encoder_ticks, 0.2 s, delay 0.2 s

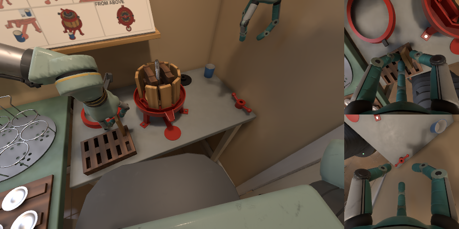R joints 132 39 -124 64 -103 124 -143, 546 -368 328, 0 0 -100, 47 -88 0, 53, tips 0 -34 146, 30 17 146, -30 17 147. L joints 121 30 -120 131 -119 79 1, 434 133 131, 31 4 -95, 25 -97 4, 19, tips 0 29 146, 10 -6 147, -10 -6 147. Torso joints 253. Base. Head -11 51. Camera 101 -16 522, 61 -12 -78, -19 -98 0
3549,2494,641,2779,878,3454,420,53,0,-34,146,30,17,146,-30,17,147,3430,2385,679,3535,697,2949,2060,19,0,29,146,10,-6,147,-10,-6,147,253,0,0,2048,1921,2629

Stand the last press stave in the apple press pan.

3549,2494,641,2779,878,3454,420,53,0,-34,146,30,17,146,-30,17,147,3429,2384,679,3534,697,2949,2060,13,0,24,146,8,-5,147,-9,-5,147,253,0,0,2048,1921,2629
